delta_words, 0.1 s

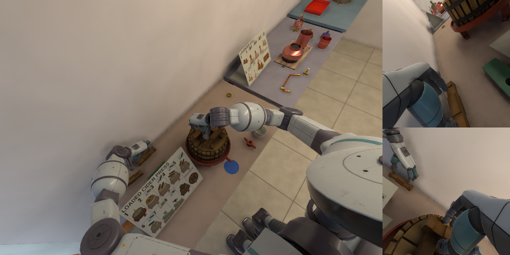R -8 856 519, 5 100 7, -77 0 64, 39, tips 21 28 153, 29 88 154, 6 88 154. L -381 1037 461, -13 99 11, -60 1 -80, 73, tips 22 -11 153, 30 -103 155, 6 -105 154. Base. Camera 1104, -5 85 53, 100 6 0

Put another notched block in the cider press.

R right 0 open 1t500500500i500500500m500500500 L down 7 away 6 tipaway 0 close 3t500499500i500502500m500503500 B500500500
